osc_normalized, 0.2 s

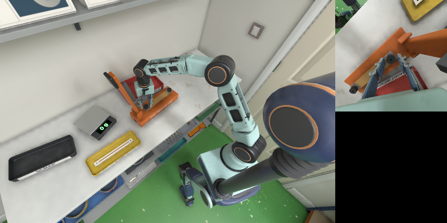R 486 351 113, 0 0 -100, 0 100 0, 44. Base. Camera -80 452 873, 52 -23 -82, -32 -95 6

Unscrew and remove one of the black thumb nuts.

[0.000, 0.001, -0.036, 0.000, 0.000, 0.000, 0.37, 0.000, 0.000, 0.000]
